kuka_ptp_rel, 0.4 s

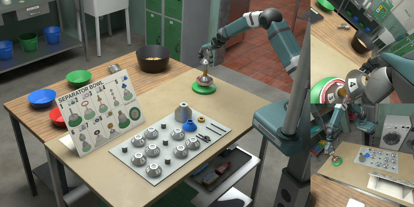R joints -5 43 84 15 -2, 737 71 188, 2 -2 -100, 99 12 2, 69, tips 15 4 124, 24 87 125, 7 88 125. Torso joints 755. Base. Camera -883 1121 1158, 76 -34 -55, -41 -91 0

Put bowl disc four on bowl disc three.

PTP_REL {A1 0.00, A2 5.65, A3 0.12, A4 -5.79, A5 0.00}
GRIP(53.9)
